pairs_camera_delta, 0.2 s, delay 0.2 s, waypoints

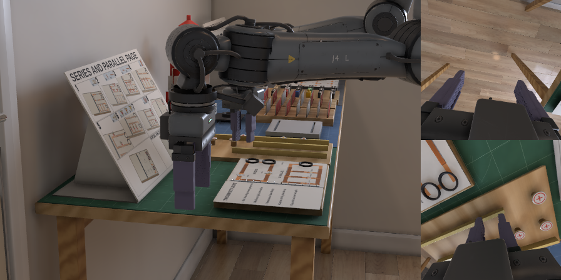R 83 -9 1662, 1 97 24, -89 -10 45, 28. L -26 74 986, 0 97 25, 20 -25 95, 94. Base. Camera 466, 0 -97 -25

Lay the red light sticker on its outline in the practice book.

R: position x=+0 y=-20 z=+77 rotation rx=+0.6 ry=+42.7 rz=+11.5 | L: position x=+0 y=+0 z=+0 | base forward=+0 left=+0 turn_left=+0.1
